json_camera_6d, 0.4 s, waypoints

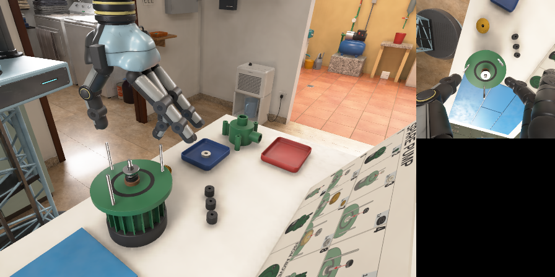R -144 -27 483, -3 86 51, 97 16 -21, 95, tips 0 -65 176, 30 121 160, 0 53 178, -30 124 157. Base. Camera 467, 3 -86 -51
{"arm": {"position": [-0.144, -0.027, 0.483], "rotation": [0.261, -0.489, 0.832, 0.965, 0.156, -0.211], "gripper": 0.095, "thumb": [0.000, -0.065, 0.176], "index": [0.030, 0.121, 0.160], "middle": [0.000, 0.053, 0.178], "ring": [-0.030, 0.124, 0.157]}, "base": [0.000, 0.000, 0.000]}

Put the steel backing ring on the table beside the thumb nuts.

{"arm": {"position": [-0.148, 0.011, 0.478], "rotation": [0.223, -0.490, 0.843, 0.974, 0.144, -0.175], "gripper": 0.065, "thumb": [0.000, -0.051, 0.176], "index": [0.030, 0.125, 0.157], "middle": [0.000, 0.035, 0.161], "ring": [-0.030, 0.124, 0.157]}, "base": [0.000, 0.000, -0.001]}
